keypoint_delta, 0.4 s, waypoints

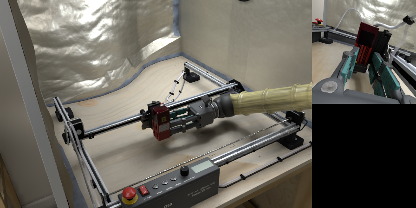R 21 573 841, -91 2 -41, -41 -1 91, 35. Camera 649, -3 51 86, 100 5 0

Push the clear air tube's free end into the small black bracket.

R507503490495500510504501489
